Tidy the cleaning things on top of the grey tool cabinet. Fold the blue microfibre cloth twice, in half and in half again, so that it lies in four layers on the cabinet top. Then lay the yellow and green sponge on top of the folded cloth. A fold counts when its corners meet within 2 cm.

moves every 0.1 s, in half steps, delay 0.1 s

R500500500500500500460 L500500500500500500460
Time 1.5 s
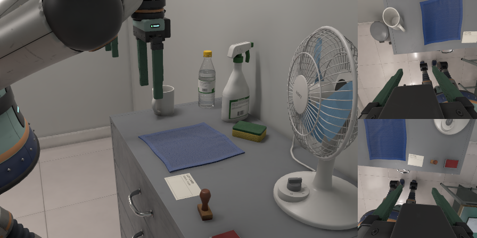C524 R490561424500600500538500408080e477512354 L453562510500600500540499408080e391512544

R501506504500500500460 L503506499500500500460
R502516511500500500460 L508516496500500500460
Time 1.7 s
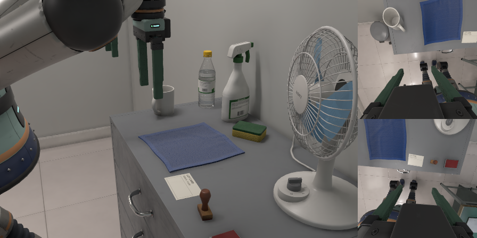C524 R490561424501600500538500408080e477512354 L453562510500600499540499408071e391512544

R507536522500498500500 L515534493500498500460
R510554533 L525554490500498500467
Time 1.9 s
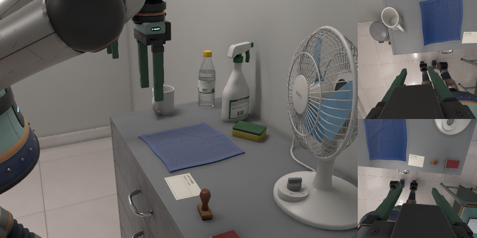C524 R490563425501600500539500408080e478513355 L454565510500600499540499408053e392513544

R514570545500498500500 L534570487500498500500
R515582554500496500460 L539580484
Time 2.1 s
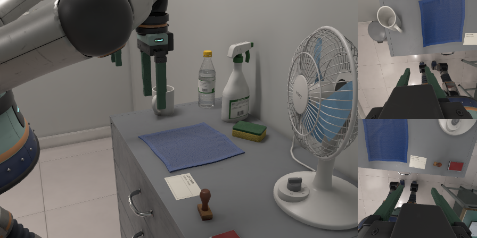C524 R491570430500600500539500408072e479515358 L457571508500600499541500409035e395515543

R516590558502496501460e519532555 L542588483500496500500e543526487
R516590558502496501466 L542590483e546526484
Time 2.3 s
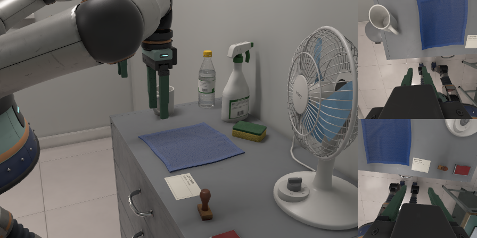C524 R493580436500600500541500409054e482518363 L462581506500600500542500409025e399518543

R516588557500496500500 L540588482501498498500
R516590557 L540588482501496498500
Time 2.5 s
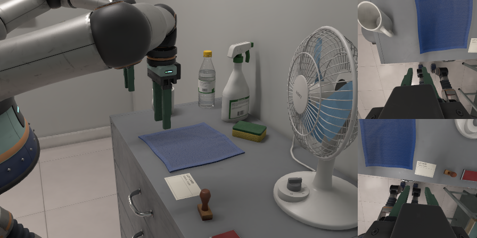C524 R495590442500600500542500409036e484522370 L466591505500600500543500410025e405521541

R515590554503496499500 L539588484
R515584548503496499500 L535584485500498500500
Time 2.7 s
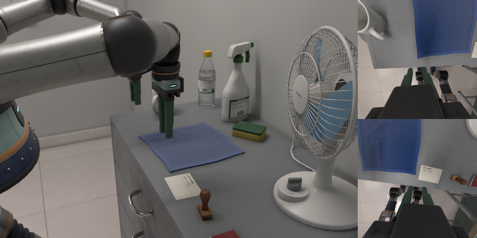C524 R497600448500600499543499410025e485527377 L471601503500600500544500410025e410525539

R510578537 L525578488e533534480
R506566525 L517564493501498498500
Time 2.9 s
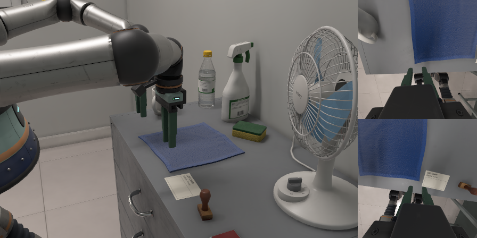C524 R498610453500600500545500411025e485533383 L474610501499600500545500410025e415530536

R504546514 L510544495
R502528507 L503528497
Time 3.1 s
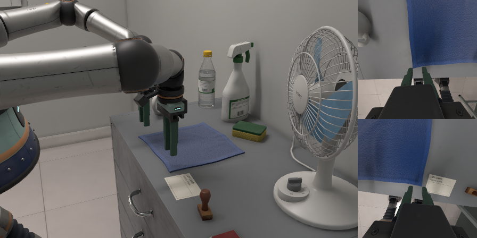C524 R498616455500600500545500411025e485537387 L476616501500600500545500411025e417533534

R499514502500498500500 L502514501
hold
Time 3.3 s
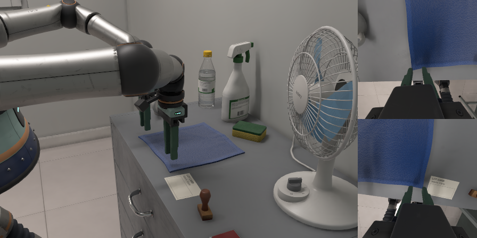C524 R499619456500600500545500411025e485539388 L476619500500600500545500411025e418535534

R501500498
hold
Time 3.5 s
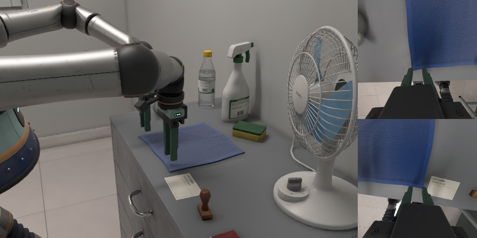C524 R498619456500600500546500411025e485539388 L476619500500600500545500411025e418536534

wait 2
R500500500
R502504501 L500506500
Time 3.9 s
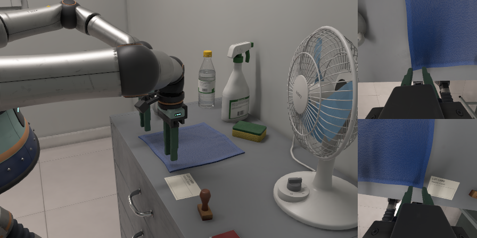C524 R499619456500600500546500411025e485539388 L476619500500600500545500411025e418535534

R502510501 L500510500
R502512501 L498512499
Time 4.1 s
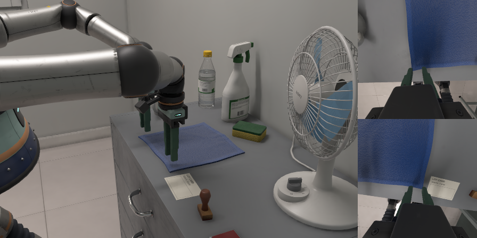C524 R499620456500600500546500411025e485540388 L476620500500600500545500411025e418536534

R502512501 L500510500
R502512501500502500500 L500510500
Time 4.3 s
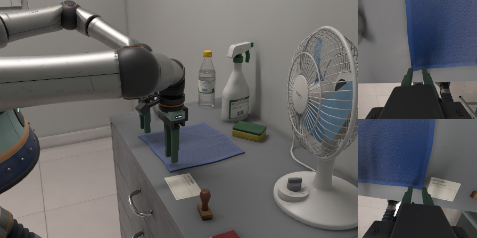C524 R499621456500600500546500411025e485540388 L476621500500600500545500411025e418536534

R502512501 L500512500
R502510501 L499512502
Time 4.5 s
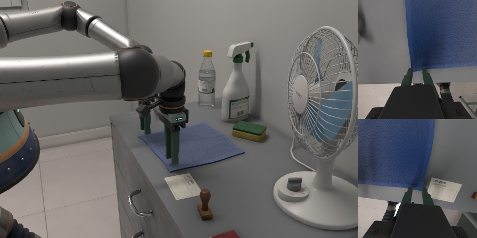C524 R499622456500600500545500411025e485541389 L476622500500600500545500411025e418537534

R501510503 L499512502
R501510503 L499510502
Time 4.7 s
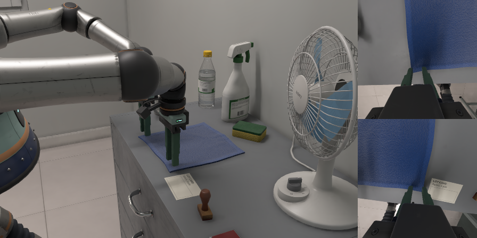C524 R499623456500600500545500411025e485542389 L476623501500600500545500411025e419538534

R502512501 L500510500
R502512501 L500510500
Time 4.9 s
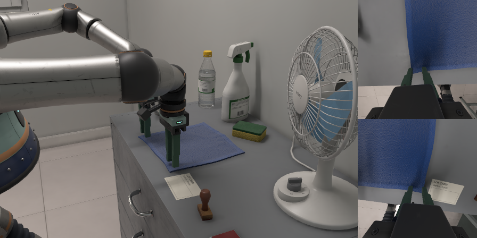C524 R500625456500600500545500411025e485543389 L476625501500600500545500411025e419538534

R500510500 L500512500
R500510500 L500512500
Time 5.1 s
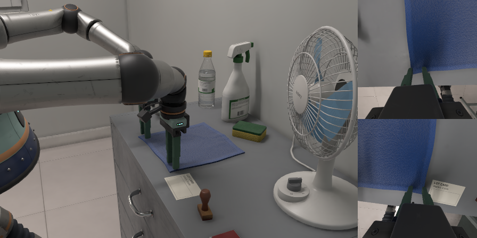C524 R500626456500600500545500411025e485543390 L476626501500600500545500411025e419539534

R500512500 L500512500
R500512500 L500512500
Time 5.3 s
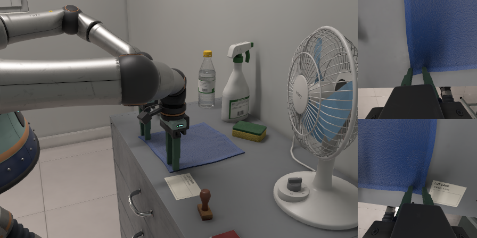C524 R500627456500600500545500411025e485544390 L476627501500600500545500411025e419540533

R500500500 L500500500
hold
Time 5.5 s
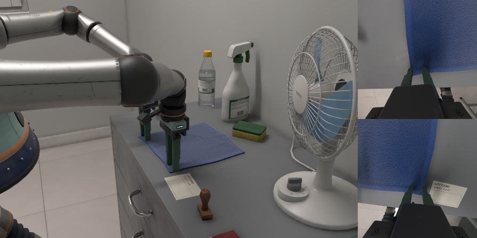C524 R500627456500600500545500411025e485544390 L476627501500600500545500411024e419540533

hold
hold
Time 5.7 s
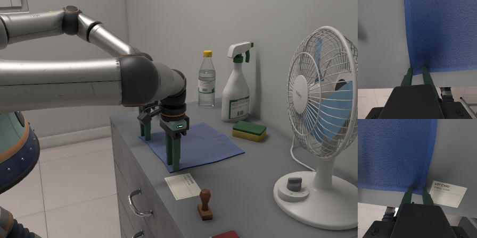C524 R500627456500600500545500411025e485544390 L476627501500600500545500411024e419540533

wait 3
R500502500 L500502500
R500504500 L500504500
R500506500 L500506500
R500506500500500500495 L500506500499500502494
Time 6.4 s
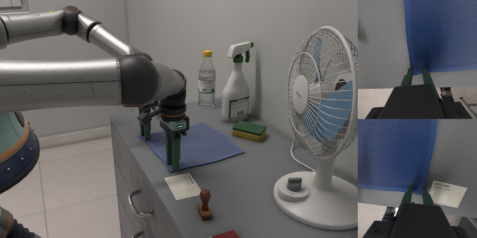C524 R500627456500600500545500411025e485544390 L476627501500600500545500411024e419540533

R499506502 L501506498
R499506502500500500492 L501506498500500500492
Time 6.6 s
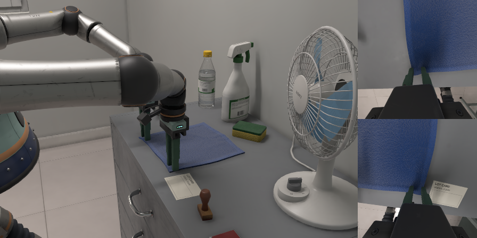C524 R500627457500600500545500411020e485544390 L476627500500600500545500411019e419541533

R499506504 L501506496
R499506504499500502496 L501508498500500500496
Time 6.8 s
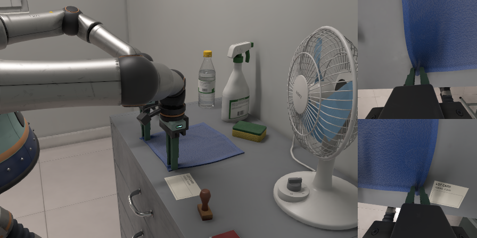C524 R499627457500600501545500411012e485544390 L476627500501600500545499411012e419541533

R499508504 L501508496
R499508502498500499495 L501508498501500503493
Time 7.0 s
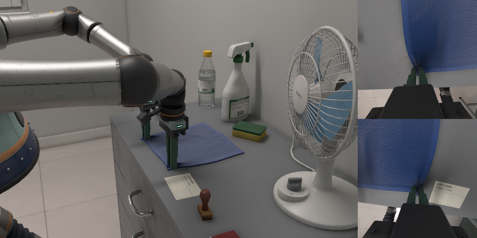C524 R499628458500600501545501411008e485545391 L476628499501600499545499411007e420541533

R497508503 L501508496
R499506504 L501508496
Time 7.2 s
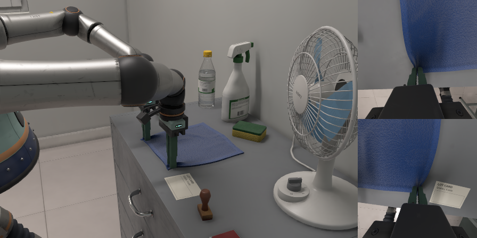C524 R499628458500600500545500411004e484545391 L477628499500600500545499411003e420541532

R499506504
L501508498
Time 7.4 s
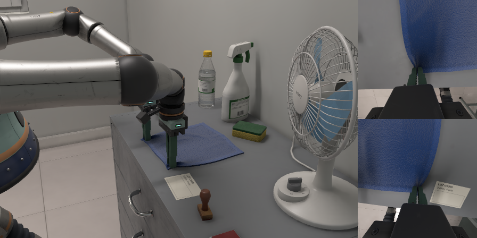C524 R499627458500600500545500411004e484545392 L477628499500600500545500411003e420541532

hold
hold
R497506501 L501506498
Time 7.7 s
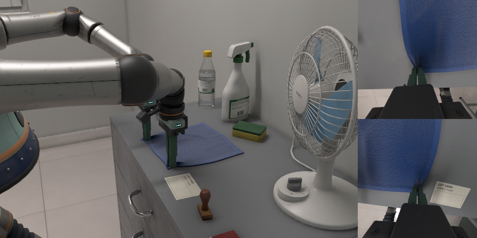C524 R499628459500600500545500411004e484545392 L477628498500600500545500411003e421541532

R497498501 L499500497
R496488501 L496488499
R492468499 L494466500
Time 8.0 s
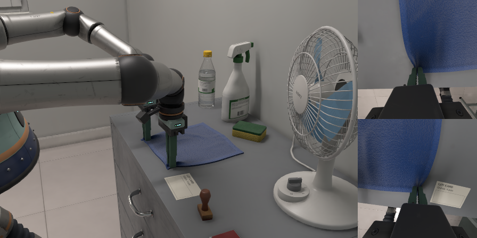C524 R499627459500600500545500411004e484545392 L477627498500600500545500411003e421541532

R488444498 L490444499
R484426499 L481426500
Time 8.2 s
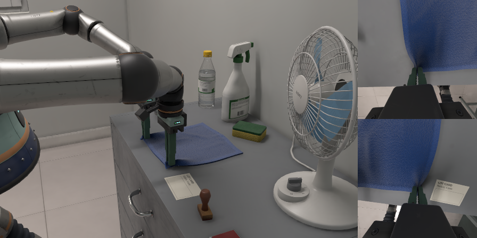C524 R498624459500600500545500411004e484543391 L476624498500600500545500411003e420539533

R478414501 L476414502e473450518
R472408503 L473408503e471446515
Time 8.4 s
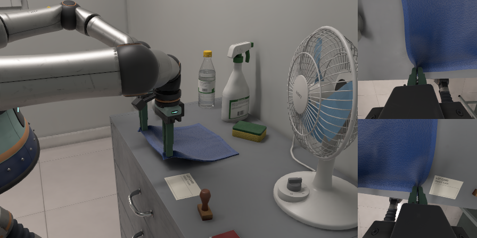C524 R496616458500600500545500411004e485538390 L474616498500600500545500411003e417535535

R470404502 L471404505
R477408500 L473408503
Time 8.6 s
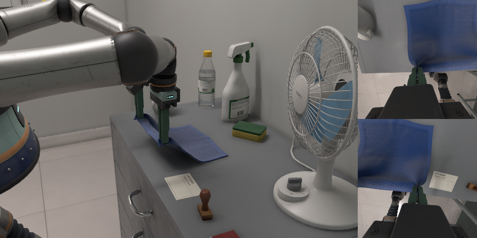C524 R493606459500600500545500411004e484533388 L471606498500600500545500411003e414529536

R483414500 L478414501
R487418500 L485418499
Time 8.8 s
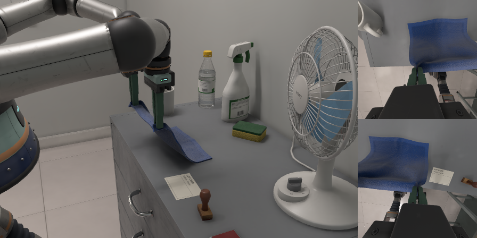C524 R490596459500600500545500411004e484528388 L468596499500600500545500411003e410525538

R490426499 L492424499e487464495
R494434498 L496432499e490464492
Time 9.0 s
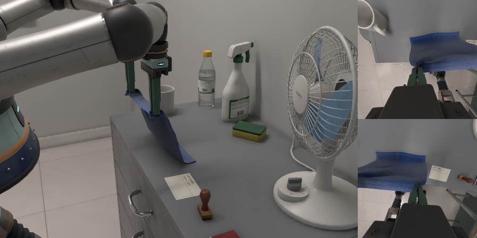C524 R489586459500600500545500411004e483523387 L467587499500600500545500411003e408521538

R497446497500498500500 L496446499
R499460497 L498460499
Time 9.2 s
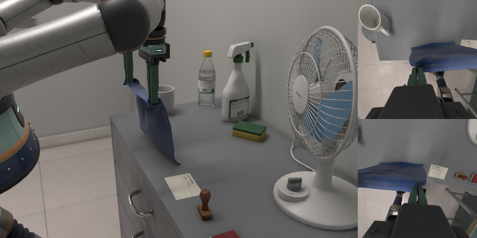C524 R488579459500600500545500411004e482520387 L466579499500600500545500411003e407517538

R500476500 L498476499
R500488500 L500490500
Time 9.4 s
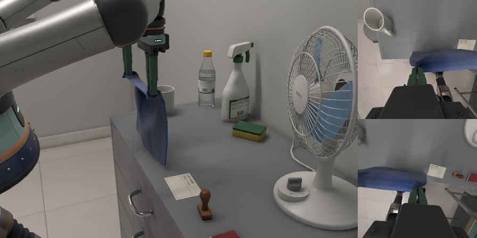C524 R488574459500600500545501411004e481518387 L466574499500600500545500411003e407515537

hold
L500500500
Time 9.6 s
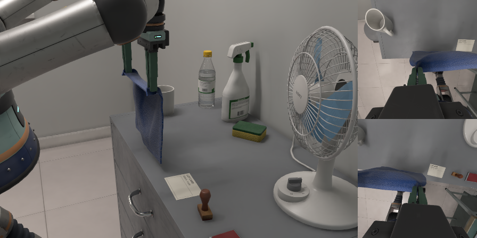C524 R488572459500600500545500411004e481517387 L466573499500600500545500411003e407514537

hold
hold
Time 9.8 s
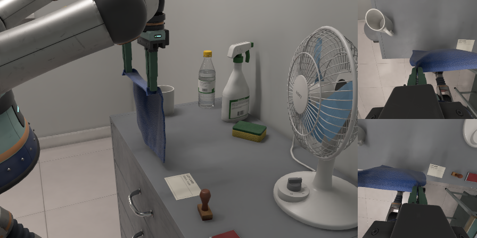C524 R488572459500600500545500411004e481517387 L466573499500600500545500411003e407514537

hold
hold
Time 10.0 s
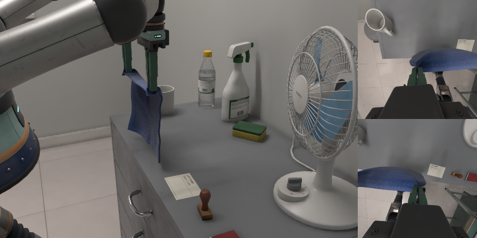C524 R488572459500600500545500411004e481517387 L466573499500600500545500411003e407514537

hold
hold
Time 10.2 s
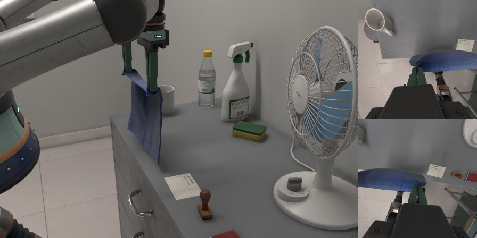C524 R488572459500600500545500411004e481517387 L466573499500600500545500411003e407514537

R513508506 L511506506
R527518514 L523516512
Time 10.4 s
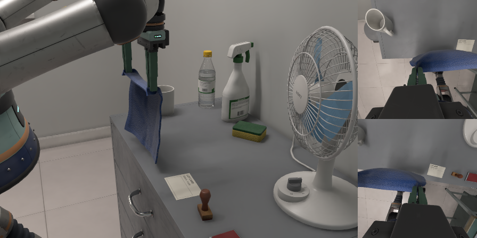C524 R488572459500600500545500411004e481517387 L466573499500600500545500411003e407514537

R545534522e500518530 L544534520
R560548529e499526540 L560548527
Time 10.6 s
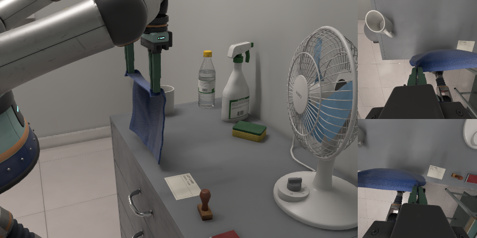C524 R490574460499600500545500411004e481519389 L468574500500600500545500411003e408516536

R572560536e496538554 L573560534
R578568538 L577568535
